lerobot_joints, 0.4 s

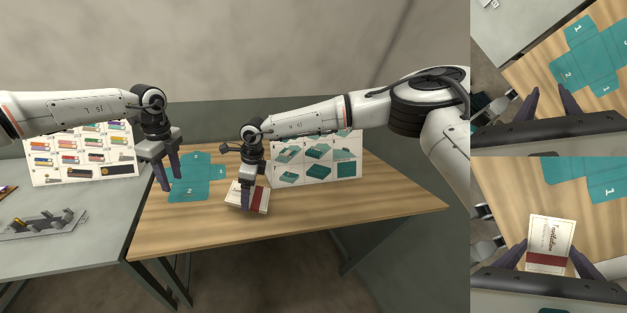R joints 109 25 -124 87 -70 66 -8, 510 -151 50, 0 0 -100, 87 -49 0, 105. L joints 107 15 -110 67 -69 85 108, 553 99 134, -2 3 -100, 87 -50 -3, 50. Torso joints 367. Base. Camera 155 -20 501, 78 -18 -59, -22 -97 0
{"right_j1.pos": 108.9, "right_j2.pos": 25.4, "right_j3.pos": -124.4, "right_j4.pos": 87.2, "right_j5.pos": -70.0, "right_j6.pos": 65.9, "right_j7.pos": -8.1, "right_grip.pos": 82, "left_j1.pos": 106.9, "left_j2.pos": 14.8, "left_j3.pos": -109.9, "left_j4.pos": 67.1, "left_j5.pos": -69.2, "left_j6.pos": 84.6, "left_j7.pos": 108.3, "left_grip.pos": 39, "t1.pos": 367.1, "forward.pos": 0.0, "left.pos": 0.0, "turn_left.pos": 0.0}

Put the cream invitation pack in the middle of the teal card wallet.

{"right_j1.pos": 112.8, "right_j2.pos": 22.6, "right_j3.pos": -122.4, "right_j4.pos": 84.4, "right_j5.pos": -65.4, "right_j6.pos": 70.5, "right_j7.pos": -8.5, "right_grip.pos": 78, "left_j1.pos": 106.9, "left_j2.pos": 14.8, "left_j3.pos": -109.9, "left_j4.pos": 67.1, "left_j5.pos": -69.2, "left_j6.pos": 84.6, "left_j7.pos": 108.4, "left_grip.pos": 39, "t1.pos": 367.0, "forward.pos": 0.0, "left.pos": 0.0, "turn_left.pos": 0.0}
